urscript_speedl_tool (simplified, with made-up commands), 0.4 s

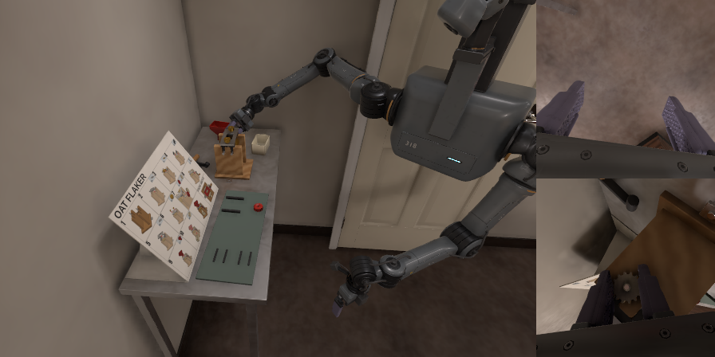R -170 650 1109, -53 38 -76, 62 78 -5, 31. L 276 967 511, -4 100 1, 86 3 50, 94. Base. Camera 1623, 0 63 78, 100 0 0

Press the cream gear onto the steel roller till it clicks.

right: speedl(in_tool([0.001, -0.001, 0.001, 0.00, -0.01, 0.01]), a=5)
right: rq_move(139)
left: speedl(in_tool([0.000, 0.000, 0.000, 0.00, 0.00, 0.00]), a=5)
left: rq_move(0)
set_base([0.000, 0.000, -0.002])
